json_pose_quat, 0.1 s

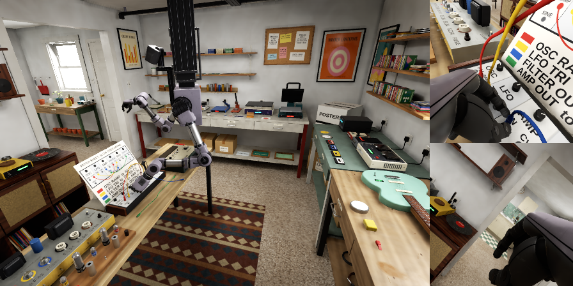R 562 -394 1258, 44 -21 -87, 83 -27 49, 7, tips 15 31 124, 22 62 125, 5 44 74, -11 40 66, -27 38 60. L 380 295 894, 37 -53 -77, -63 -75 21, 0, tips 14 -37 124, 21 -58 126, 5 -44 67, -12 -41 59, -28 -39 54. Base. Camera -25 1498 1678, -9 -92 -38, -99 12 -3
{"right": {"position": [0.562, -0.394, 1.258], "rotation": [0.221, 0.786, 0.564, 0.124], "gripper": 0.007, "thumb": [0.015, 0.031, 0.124], "index": [0.022, 0.062, 0.125], "middle": [0.005, 0.044, 0.074], "ring": [-0.011, 0.040, 0.066], "little": [-0.027, 0.038, 0.060]}, "left": {"position": [0.380, 0.295, 0.894], "rotation": [0.208, 0.894, -0.289, 0.272], "gripper": 0.000, "thumb": [0.014, -0.037, 0.124], "index": [0.021, -0.058, 0.126], "middle": [0.005, -0.044, 0.067], "ring": [-0.012, -0.041, 0.059], "little": [-0.028, -0.039, 0.054]}, "base": [0.000, 0.000, 0.000]}

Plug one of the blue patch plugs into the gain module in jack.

{"right": {"ring": [-0.012, 0.040, 0.066]}, "left": {"position": [0.380, 0.295, 0.893], "gripper": 0.007, "thumb": [0.015, -0.031, 0.124], "index": [0.022, -0.063, 0.126], "middle": [0.005, -0.043, 0.071], "ring": [-0.012, -0.040, 0.063], "little": [-0.028, -0.038, 0.058]}}
